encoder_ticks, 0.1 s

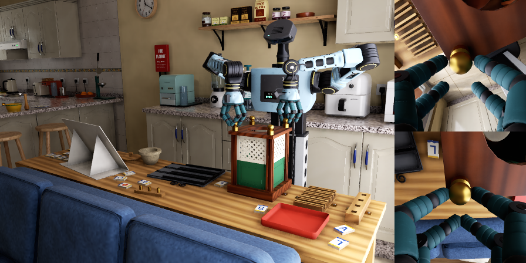R joints 115 11 -117 63 -58 83 143, 562 -68 301, 0 0 -100, 15 99 0, 21, tips 18 -19 130, 19 19 130, -19 6 126, -19 -6 126. L joints 124 42 -110 118 113 -82 126, 391 122 302, 0 0 -100, -57 -82 0, 29, tips 19 23 130, 19 -22 130, -19 -22 130, -19 22 130. Torso joints 719. Base. Camera 1854 474 556, -86 -47 -20, -48 88 -2
3357,2174,714,2769,1385,2991,3675,21,18,-19,130,19,19,130,-19,6,126,-19,-6,126,3458,2522,794,3393,3337,1121,3478,29,19,23,130,19,-22,130,-19,-22,130,-19,22,130,719,0,0,2048

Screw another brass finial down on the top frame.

3371,2179,693,2781,1404,2982,3853,27,18,-22,130,19,22,130,-19,10,126,-19,-9,126,3495,2490,759,3393,3365,1152,3852,15,19,15,129,19,-13,129,-19,-13,128,-19,13,129,718,0,0,2048
